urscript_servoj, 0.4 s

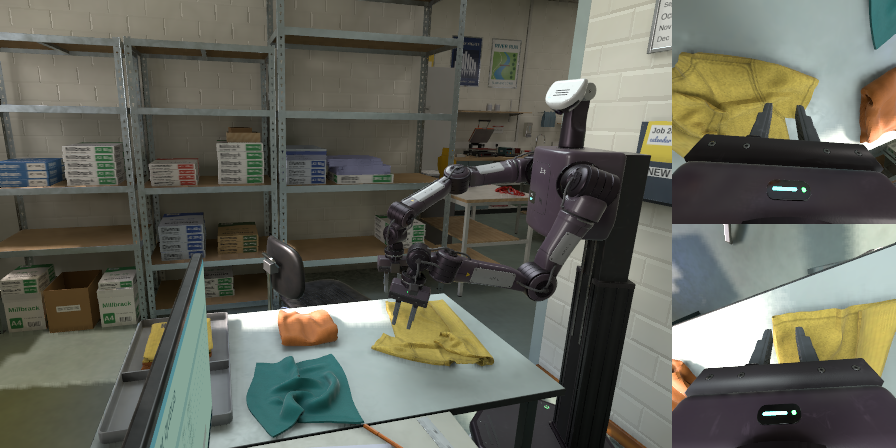R joints 84 -5 -118 41 -67 16 43, 590 -21 65, 0 0 -100, -99 -14 0, 33. L joints 19 -2 16 88 -22 -97 -92, 567 284 88, 17 -3 -98, 97 -15 18, 33. Torso joints 742. Base. Camera 637 1436 662, 11 -96 -24, -99 -11 2
servoj([1.4623, -0.0935, -2.0605, 0.7099, -1.1613, 0.2736, 0.7498]) # right
rq_move(180) # right
servoj([0.3295, -0.0298, 0.2728, 1.5369, -0.3788, -1.6890, -1.6066]) # left
rq_move(179) # left
set_torso([0.742])
set_base([0.000, 0.000, 0.0000])

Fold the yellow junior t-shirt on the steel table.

servoj([1.4328, -0.1401, -2.0946, 0.6093, -1.1499, 0.3128, 0.7160]) # right
servoj([0.4705, 0.0236, 0.2206, 1.2950, -0.3798, -1.6631, -1.6215]) # left
set_base([0.000, 0.000, -0.0005])
